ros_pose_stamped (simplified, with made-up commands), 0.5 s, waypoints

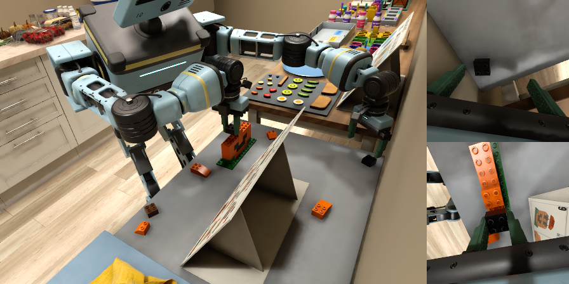R 383 111 121, 0 1 -100, 93 37 1, 31. L 668 436 61, 0 0 -100, -96 28 0, 110. Base. Camera 1032 -372 652, -69 43 -58, 58 81 -8
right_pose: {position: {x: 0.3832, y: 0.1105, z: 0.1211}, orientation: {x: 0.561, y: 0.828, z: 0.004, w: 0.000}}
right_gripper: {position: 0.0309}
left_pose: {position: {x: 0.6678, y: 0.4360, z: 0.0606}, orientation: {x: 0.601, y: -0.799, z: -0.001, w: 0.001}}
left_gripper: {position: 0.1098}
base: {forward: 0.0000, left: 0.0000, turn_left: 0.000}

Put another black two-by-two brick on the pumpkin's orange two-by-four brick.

right_pose: {position: {x: 0.3827, y: 0.1133, z: 0.1031}, orientation: {x: 0.557, y: 0.831, z: 0.001, w: -0.003}}
right_gripper: {position: 0.0005}
left_pose: {position: {x: 0.6682, y: 0.4356, z: 0.0604}, orientation: {x: 0.603, y: -0.797, z: -0.003, w: 0.000}}
base: {forward: -0.0001, left: 0.0005, turn_left: 0.001}
